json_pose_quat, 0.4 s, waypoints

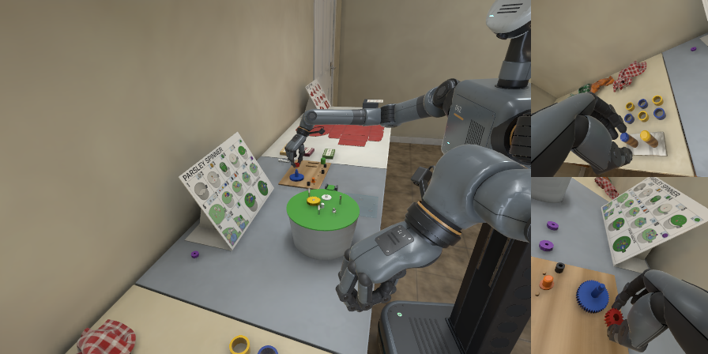R 627 -424 60, 0 -1 -100, 75 66 -1, 9, tips 16 28 123, 25 63 124, 6 44 65, -13 41 57. L 475 519 289, -1 -1 -100, -97 -25 1, 23, tips 16 -27 124, 25 -67 125, 6 -67 125, -13 -40 66. Base. Camera 564 835 662, 15 -87 -47, -99 -13 -7
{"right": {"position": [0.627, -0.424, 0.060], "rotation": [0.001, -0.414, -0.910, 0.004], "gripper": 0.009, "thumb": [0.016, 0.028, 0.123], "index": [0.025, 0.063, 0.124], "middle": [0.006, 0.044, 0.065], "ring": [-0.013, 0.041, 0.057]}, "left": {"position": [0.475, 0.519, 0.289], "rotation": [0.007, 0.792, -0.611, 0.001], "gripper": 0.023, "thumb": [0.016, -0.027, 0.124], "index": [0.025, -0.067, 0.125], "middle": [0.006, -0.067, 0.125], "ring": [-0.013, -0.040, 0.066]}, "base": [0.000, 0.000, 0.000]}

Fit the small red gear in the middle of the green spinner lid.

{"right": {"position": [0.611, -0.343, 0.101], "rotation": [0.002, -0.433, -0.902, 0.002], "gripper": 0.000, "thumb": [0.019, 0.040, 0.120], "index": [0.024, 0.051, 0.121], "middle": [0.006, 0.044, 0.064]}, "left": {"thumb": [0.017, -0.027, 0.124], "ring": [-0.013, -0.041, 0.066]}}
